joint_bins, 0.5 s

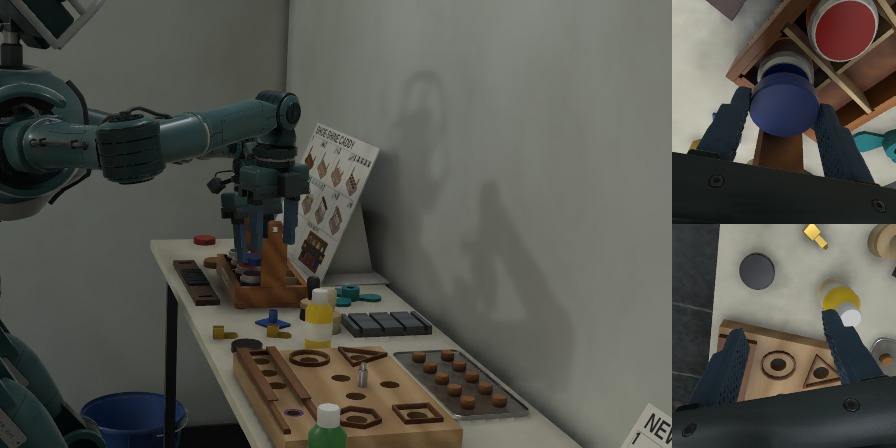R joints 104 67 -94 106 -83 96 -78, 430 -336 187, 1 0 -100, 89 46 1, 58. L joints 78 6 -79 84 75 -89 13, 462 -71 96, 7 -14 -99, 89 46 0, 51. Torso joints 351. Base. Camera 28 -1975 574, 29 93 -21, 96 -29 5

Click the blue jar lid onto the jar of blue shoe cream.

128 128 128 128 128 128 128 136 127 128 128 128 127 129 128 94 128 128 128 128
